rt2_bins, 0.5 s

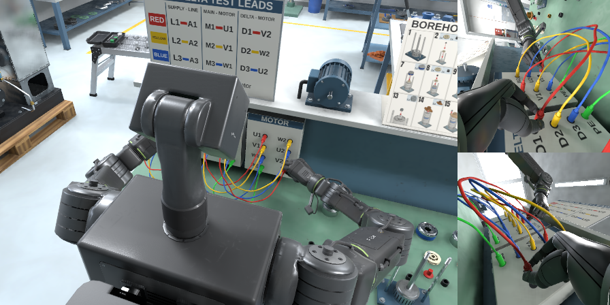R 662 -64 118, 63 57 -52, 0 68 73, 3, tips 12 27 105, 13 48 106, 5 37 57, -8 35 50, -18 34 45. L 661 134 210, 64 1 -77, -2 100 0, 3, tips 11 -27 105, 14 -47 106, 6 -37 56, -8 -35 50, -19 -34 45. Base. Camera -267 -171 889, 75 25 -61, 33 -94 2

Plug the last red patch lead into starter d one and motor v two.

0 133 127 129 128 131 128 255 128 128 128 128 128 128 128 128 128 128 128 128 128 128 128 134 126 128 128 128 139 255 128 128 128 128 128 128 128 128 128 128 128 128 128 128 128 128 128 128
